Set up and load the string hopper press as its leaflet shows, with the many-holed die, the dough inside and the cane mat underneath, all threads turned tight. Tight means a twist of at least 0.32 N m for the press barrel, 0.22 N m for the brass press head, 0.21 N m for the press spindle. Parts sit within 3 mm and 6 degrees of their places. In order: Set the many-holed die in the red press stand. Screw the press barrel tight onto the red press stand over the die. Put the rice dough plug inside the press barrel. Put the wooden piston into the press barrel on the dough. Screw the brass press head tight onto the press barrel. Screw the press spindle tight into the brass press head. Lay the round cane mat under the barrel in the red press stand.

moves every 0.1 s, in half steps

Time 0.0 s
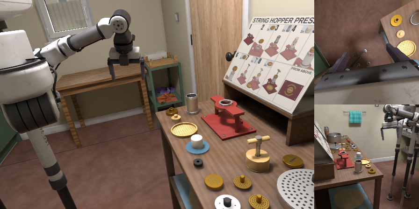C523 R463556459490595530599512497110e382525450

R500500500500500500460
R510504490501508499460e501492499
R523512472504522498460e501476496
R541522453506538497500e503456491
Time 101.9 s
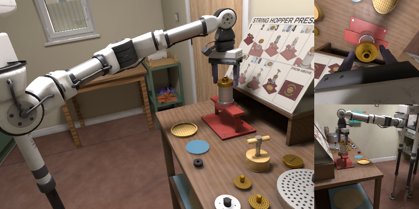C523 R556571439500600500434500575073e467526431

R500448500
R501422499
R501416493500496500504
R503436465500482500500
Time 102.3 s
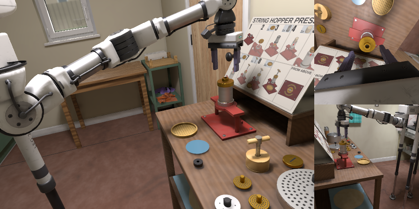C523 R557555438500600500432500573073e469518427

R505474433500468500500
R507518411500458500500e500516506
R508550404500452500500
R507566402500450500500
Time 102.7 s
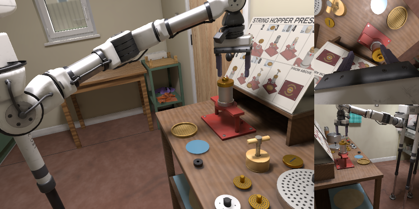C523 R558560420500600500413500549077e469520427

R507566402500450500500
R505566401500450500500
R508564401499452499500
R508562406499454499500
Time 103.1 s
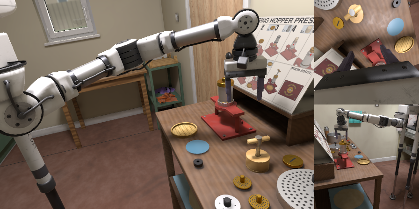C523 R559574399500600501401500515077e472526426

R507554416497458500500
R505544433499466501500
R504532452500476500500
R502516474500486500500
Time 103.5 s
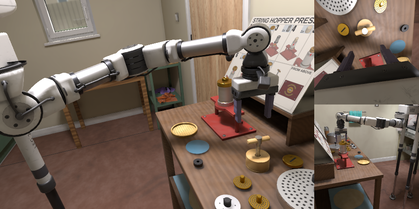C523 R560582386500600500400500493077e476530422

R500504492
hold
R500500500
R500502497
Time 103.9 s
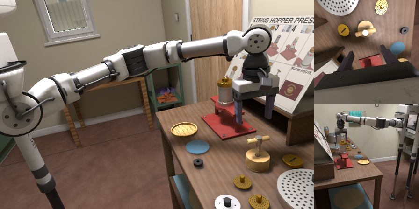C523 R560582386499600500400499492077e477531421

R497514480499498499500
R495528462
R496542452500496500500
R500548453
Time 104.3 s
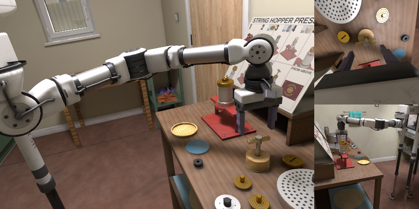C523 R559589378500600500401500490077e478533420

R500546470
R501534484
R501520496
hold
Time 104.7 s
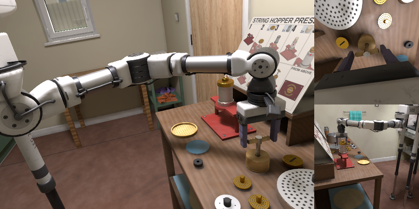C523 R559595375500600500401500490077e479537419

hold
hold
R499500501501500499460
R499500501501500499460
R500500500500500500460
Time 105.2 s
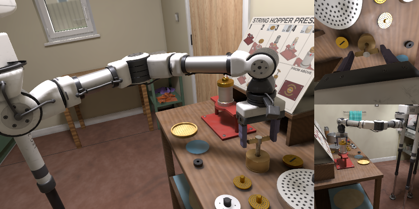C523 R559595375500600500401500490075e479537419

hold
R500500500500500500460
R500500500500500500490
R500500500500500500490
R500500500500500500490
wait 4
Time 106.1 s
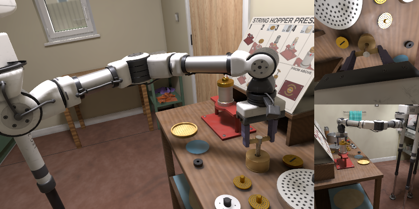C523 R559595375500600500401500490063e479537419

R500474500
R500446500500498500500
R500426503500492500500
R500422508500482500500
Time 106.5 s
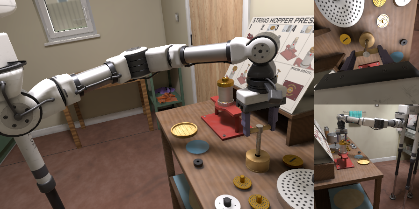C523 R559584375500600500401500486063e479532419

R502434527500448500500
R506448544499416499500
R506458552497398500500
R507458554499396499500
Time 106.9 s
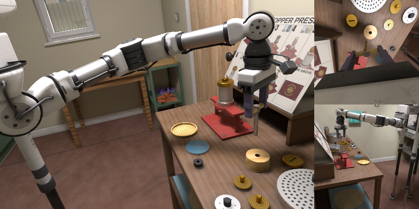C523 R560573384500600499427500432063e477526420

R506458555500396500500
R503458555500396500500
R503460555500394500500e494482503
R502458554500394500500
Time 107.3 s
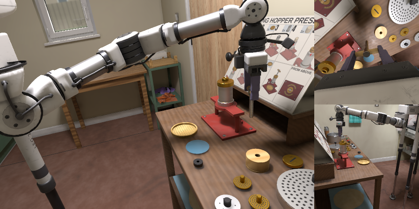C523 R561564396500600500494500400063e475521421

R502458554500394500500
R502458554500396500500
R500460555500396500500
R498458555500394500500
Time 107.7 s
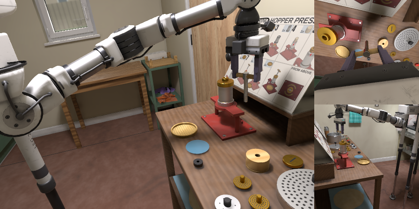C523 R562556407500600500565500424063e474516421

R496458557500394500500
R496458557500396500500
R495458555501396499500
R495458555501394499500
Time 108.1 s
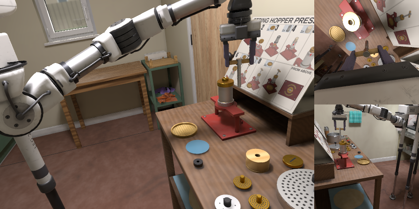C523 R561547419500600500600500490063e473511420

R493458557500394500500
R492460555499396499500
R492460555499396499500
R490466554500400500500
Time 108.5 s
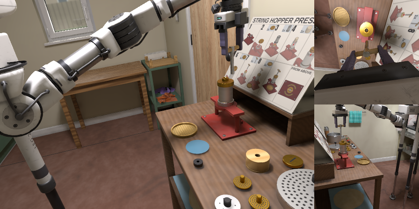C523 R559539431501600499579500562063e473507417

R494492541500420500500
R497520527500446500500
R498524514500472500500
hold
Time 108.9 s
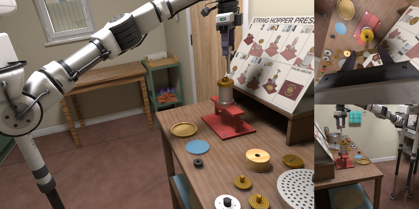C523 R559541436501600500553500585063e473508417

hold
R500498500
hold
hold
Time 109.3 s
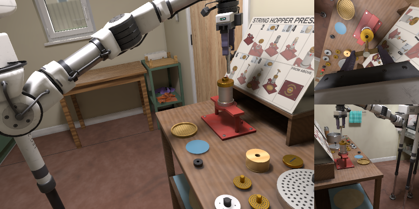C523 R559541436501600500553500585063e473508417

R491510513
R482518522
R485524519
R496522507
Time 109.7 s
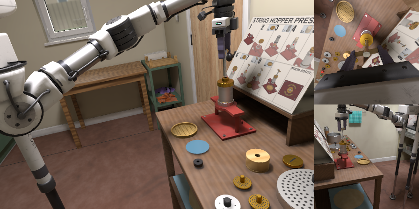C523 R556544439501600500553500585063e470509422

R500520500
R501518499
hold
hold
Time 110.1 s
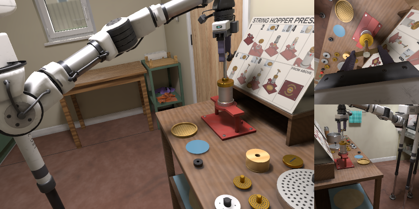C523 R557546439501600500554500584063e469510423

R500506500500542503500
R500504500500586503500
R499502501501606501500
R499502501501606501500
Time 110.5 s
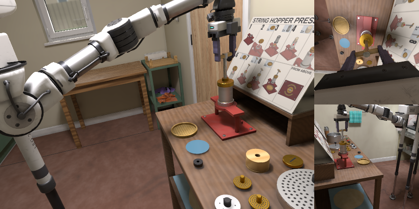C523 R556546439500600500591500541063e470511423

R500502500501606501500
R500502500501608501500
R501502501501608501500
R501502501501606501500
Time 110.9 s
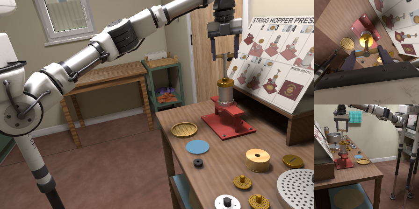C523 R556547439500600500594500466063e470511423

R501502501501606501500
R501502501501606501500
R501502501501606501500
R501502501501606501500
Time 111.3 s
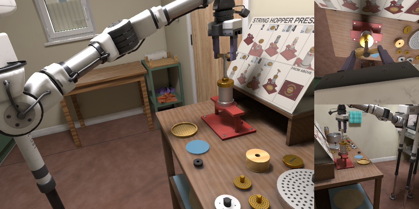C523 R556547439500600499544499410063e470512423

R501502501501606501500
R501502501501606501500
R503502500503606500500
R503502500501608499500
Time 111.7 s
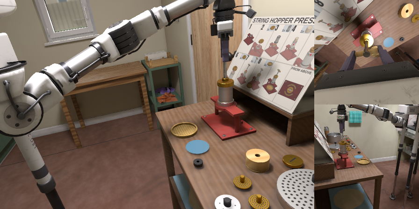C523 R556547439500600500469499405063e471512423

R503502500501608499500
R503502500501606499500
R503502500500606500500
R503502500501606499500
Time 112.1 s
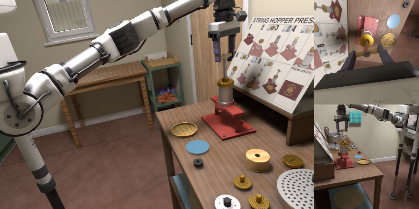C523 R556547439499600499411499453063e471513423

R501500499501606499500
R501498499501606499500
R501496499500608500500
R501494499500604500500
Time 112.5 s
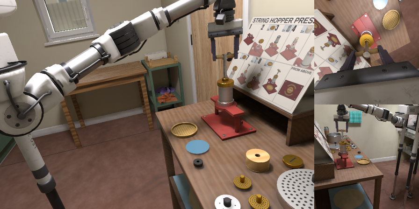C523 R556547439499600500404499528063e471513423

R501492499500582500500
R500492497500554500500
R499490499501528499500
hold
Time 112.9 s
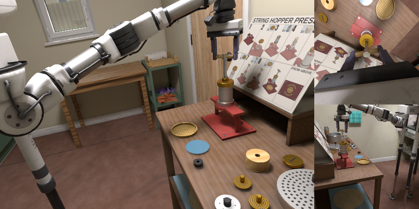C523 R557547439500600500419500559063e471513423

hold
R500492497500500500510
R500492497500500500509
hold
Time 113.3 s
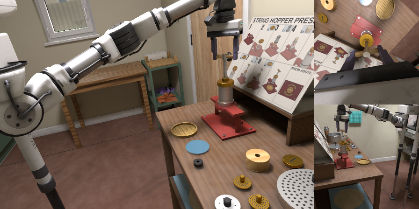C523 R557547439500600500419500559064e471513423

hold
hold
R500502503
R500502503500492500500
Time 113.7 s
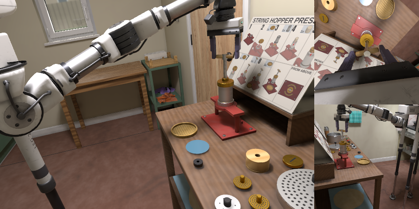C523 R557546439500600500419500559072e471512422

R499500501500458500500
R499500501499422499500
R499502501499402499500
R500502500500398500500
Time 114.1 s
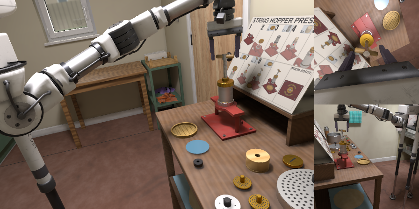C523 R556546439500600500400500507072e471512423

R500502500500396500500
R500502500500396500500
R500502503500398500500
R501500499500398500500
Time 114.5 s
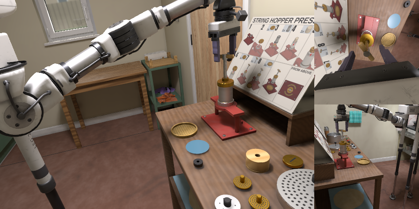C523 R556547440500600500422500437072e471512422

R501500499499398499500
R500500500499398499500
R499502501500396500500
R500502500500396500500
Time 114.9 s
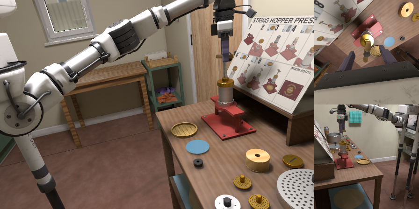C523 R556547439500600500486500401072e471512422

R500502500500398500500
R500500500500398500500
R500500500500396500500
R500500500500400500500
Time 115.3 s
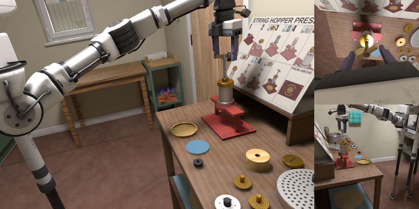C523 R556547439500600500557500418072e471511422

R500502500500422500500
R500502500500446500500
R500500500500472500500
hold
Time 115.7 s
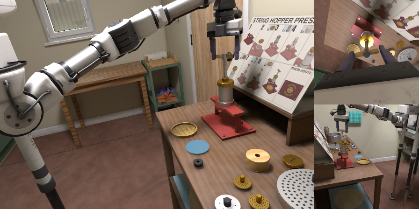C523 R556547439500600500581500441072e471511422

R500500500
R500502500500500500460
R500502500500500500460
R500500500500500500460
hold
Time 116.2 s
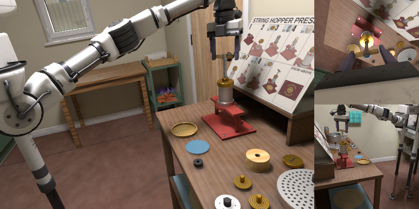C523 R557547439500600500581500441071e471511422

hold
R500500500500500500490
R500500500500508500490
R500500500500542500490
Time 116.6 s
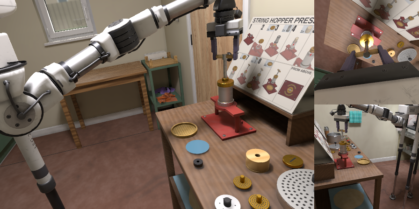C523 R556547439500600500580500440063e471511422

R500500500500580500500
R500500500500598500500
R500500500500602500500
R500500500500604500500
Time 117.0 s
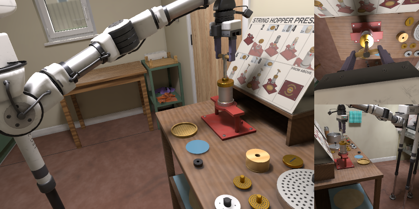C523 R557547439500600500528500404063e471512423

R500500500500604500500
R500500500500602500500
R500500500500602500500
R500500500500604500500
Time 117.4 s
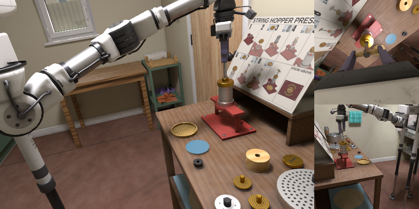C523 R557547439500600500455499411063e471512423

R499500501501604499500
R500500503501602499500
R501500501500602500500
R501500501503602500500
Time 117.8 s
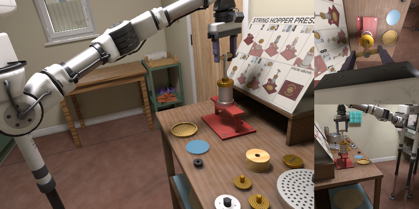C523 R556547439500600499406499465063e471513423

R501500501501604499500
R501500501500604500500
R501500501500598500500
R501500501500578500500
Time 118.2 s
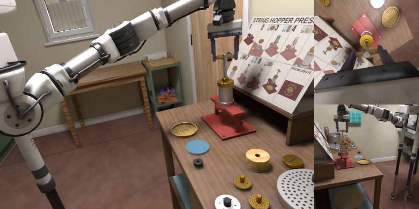C523 R556548439500600499407500537063e471513423

R501500501501554499500
R501500501501528499500
R501500501500510500500
hold
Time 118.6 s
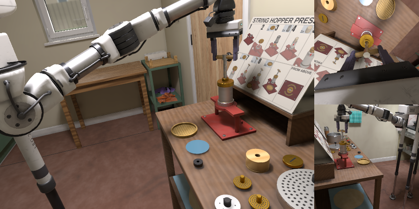C523 R556548439500600500419500559063e470513423

hold
R501500501500500500510
R501500501500500500509
hold
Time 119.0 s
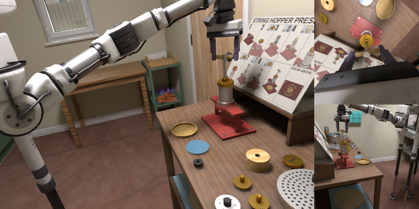C523 R556548439500600500420500560073e471513423

hold
R500500500500492500500
R500500500500458500500
R500500500500420500500
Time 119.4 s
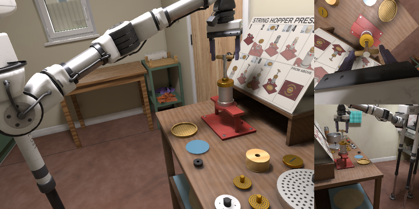C523 R557548439500600500409500542072e471513423

R500500500500400500500
R500500500500398500500
R500500500500398500500
R500500500500398500500
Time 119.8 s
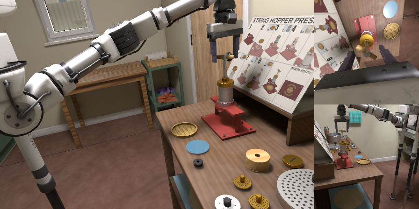C523 R556548439500600500405499470072e471513423

R500498500500396500500
R500498500500396500500
R500500500501398499500
R500500500501398499500
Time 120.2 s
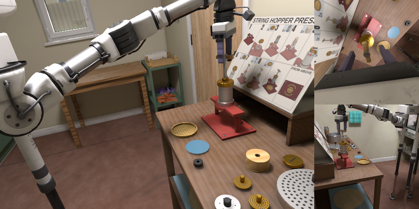C523 R556548439500600500450500413072e471512423

R500500500499398499500
R500500500499396499500e503506503
R500500500500396500500
R500500500500398500500
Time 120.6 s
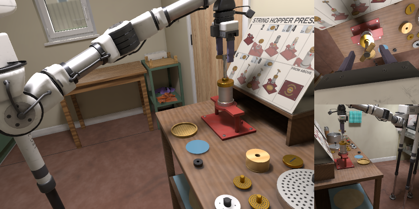C523 R557547439500600500523500403072e471513423

R500500500500398500500
R500500500500402500500
R501500499500422500500
R500500500500446500500
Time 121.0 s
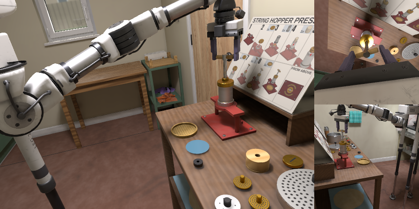C523 R557547439500600500576500435072e471512423

R500500500500472500500
R500500500500490500500
R500500500
R500500500500500500460
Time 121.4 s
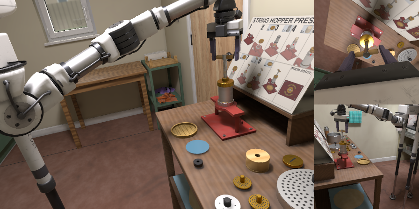C523 R557547439500600500581500441072e471512423

R500500500500500500460
R500500500500500500460
R500500500500500500460
R500500500500508500490
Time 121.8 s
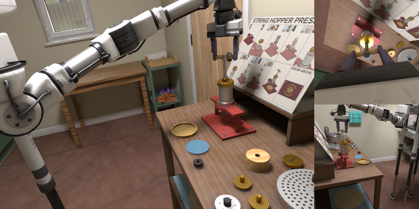C523 R556547439500600500581500441063e471512423

R500500500500542500490
R500500500500580500490
R500500500500598500500
R500500500500602500500
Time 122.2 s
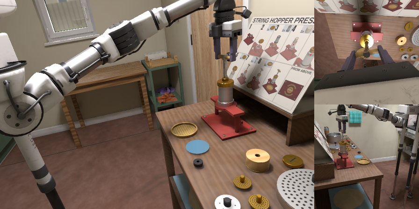C523 R557548439500600500537500407063e471512423

R500500500500604500500
R500500500500604500500
R500500500500602500500
R499500501500602500500
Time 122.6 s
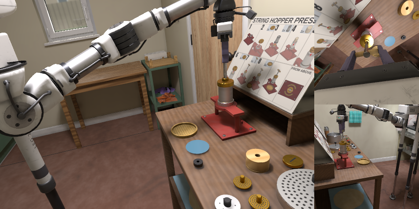C523 R557548439500600500464499407063e471513423

R499500501500602500500
R499500501500604500500
R499500501503604500500
R500500503503602500500
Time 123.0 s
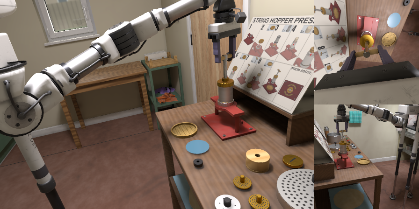C523 R556548439500600500410500457063e470513424

R501500501500602500500
R501500501500602500500
R501500501500604500500
R500500503500600500500
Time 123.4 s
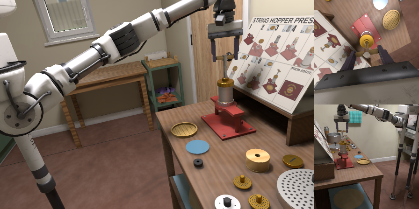C523 R556548439500600500404500529063e471514423

R500500503500580500500
R501500501501554499500
R501500501501528499500
hold
